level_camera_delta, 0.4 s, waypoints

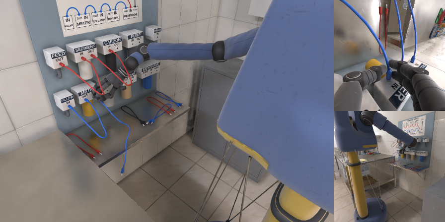R -346 663 1046, -68 64 -35, -41 -73 -55, 5, tips 0 -16 176, 15 6 178, -15 15 178. Base. Camera 1644, 3 57 82, 100 -4 0

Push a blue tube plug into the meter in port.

R500499500497500498495t500512495i500491496m500490496 B500500500
